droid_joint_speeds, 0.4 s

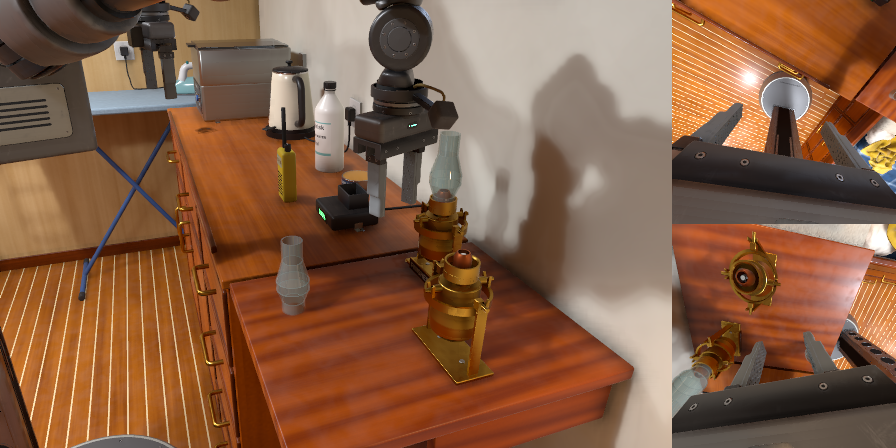R joints 126 64 -128 113 -79 11 36, 436 -468 221, 1 -1 -100, -99 -15 -1, 54. L joints 123 11 -93 142 -66 23 -135, 305 86 294, 0 0 -100, 0 -100 0, 110. Torso joints 840. Camera 9 -960 490, 51 75 -43, 83 -56 1

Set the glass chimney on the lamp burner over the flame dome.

[-0.13, -0.18, 0.13, 0.81, 0.18, -0.17, 1.00, 0.51, 0.00, 0.00, 0.00, 0.00, 0.00, 0.00, 0.00, 0.00, 0.000]
